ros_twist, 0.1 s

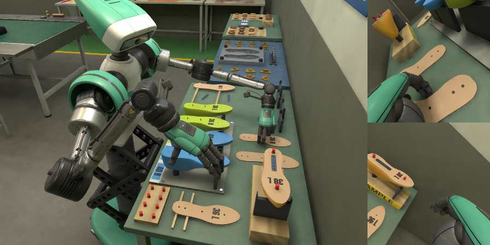R 429 -430 332, 0 0 -100, 100 0 0, 96, tips 15 -12 123, 21 106 124, 4 106 125, -13 107 122, -28 104 102. L 626 156 15, 0 -1 -100, -1 100 -1, 61, tips 15 -9 124, 24 -85 125, 6 -85 125, -10 -40 66, -22 -39 59. Base. Camera 530 -924 802, -20 80 -56, 97 23 -3

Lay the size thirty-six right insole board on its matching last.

right_twist: {linear: {x: 0.000, y: 0.000, z: 0.000}, angular: {x: 0.00, y: 0.00, z: 0.00}}
right_gripper: {position: 0.096}
right_thumb: {thumb_x: 0.000, thumb_y: 0.000, thumb_z: 0.000}
right_index: {index_x: 0.000, index_y: 0.000, index_z: 0.000}
right_middle: {middle_x: 0.000, middle_y: 0.000, middle_z: 0.000}
right_ring: {ring_x: 0.000, ring_y: 0.000, ring_z: 0.000}
right_little: {little_x: 0.000, little_y: 0.000, little_z: 0.000}
left_twist: {linear: {x: 0.000, y: 0.000, z: 0.000}, angular: {x: 0.00, y: 0.00, z: 0.00}}
left_gripper: {position: 0.055}
left_thumb: {thumb_x: 0.000, thumb_y: -0.029, thumb_z: 0.000}
left_index: {index_x: 0.000, index_y: 0.026, index_z: 0.000}
left_middle: {middle_x: 0.000, middle_y: 0.024, middle_z: 0.000}
left_ring: {ring_x: 0.000, ring_y: 0.000, ring_z: 0.000}
left_little: {little_x: 0.000, little_y: 0.000, little_z: 0.000}
cmd_vel: {linear: {x: 0.000, y: 0.000}, angular: {z: 0.00}}
